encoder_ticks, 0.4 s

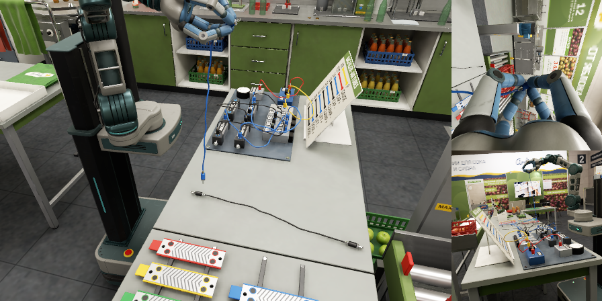R joints 94 -36 -15 81 -64 29 67, 449 -288 1395, 96 -4 -29, 18 -72 68, 14, tips 0 -20 154, 15 0 153, 0 13 153, -16 0 154. Torso joints 567. Base. Camera 572 -1043 1584, -14 80 -59, 99 17 -1
3116,1637,1880,2971,1315,2380,2814,14,0,-20,154,15,0,153,0,13,153,-16,0,154,567,0,0,2048

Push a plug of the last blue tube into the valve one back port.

3116,1637,1880,2970,1315,2380,2815,0,-1,-8,148,7,-6,149,-4,10,151,3,-6,142,567,0,0,2048
